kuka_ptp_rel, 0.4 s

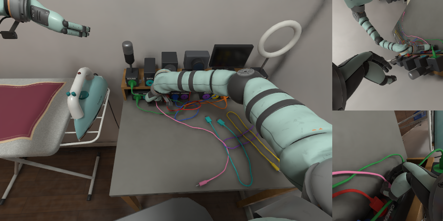R joints 73 37 -85 62 86 -47 -19, 613 -166 14, 26 -43 -87, 34 88 -33, 0, tips 16 30 90, 17 44 91, 6 38 53. L joints 84 32 -32 46 147 -101 -101, 635 48 381, 53 -66 -53, 78 63 0, 20, tips 13 -23 105, 18 -55 105, 4 -56 105. Torso joints 266. Base. Head -19 46. Camera 118 -25 607, 57 -23 -79, -32 -95 3

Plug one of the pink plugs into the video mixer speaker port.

R: PTP_REL {A1 0.14, A2 1.70, A3 -0.87, A4 4.82, A5 -3.24, A6 -0.31, A7 5.10}
R: GRIP(0.2)
L: PTP_REL {A1 -0.58, A2 0.67, A3 0.06, A4 1.95, A5 -0.14, A6 0.60, A7 0.64}
L: GRIP(20.3)
SET_base({forward 0.3, left -0.1, turn_left 0.00})
